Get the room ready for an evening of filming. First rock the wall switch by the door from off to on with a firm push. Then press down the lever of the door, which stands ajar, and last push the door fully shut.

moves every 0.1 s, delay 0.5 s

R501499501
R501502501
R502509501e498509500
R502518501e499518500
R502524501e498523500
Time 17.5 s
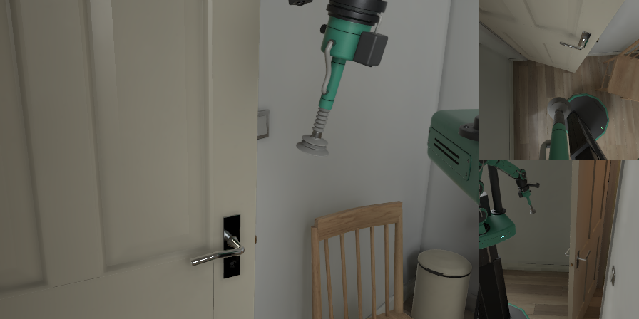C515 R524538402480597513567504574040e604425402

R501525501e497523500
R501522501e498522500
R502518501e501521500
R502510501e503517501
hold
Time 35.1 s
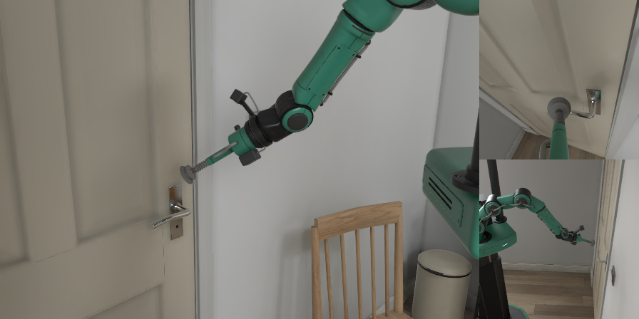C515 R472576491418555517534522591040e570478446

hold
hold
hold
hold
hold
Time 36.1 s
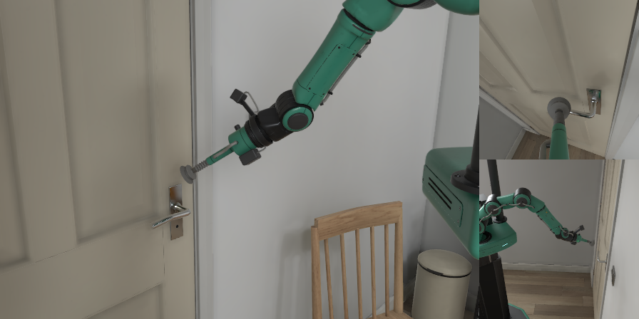C515 R472576491418555517534522592040e570478446

done
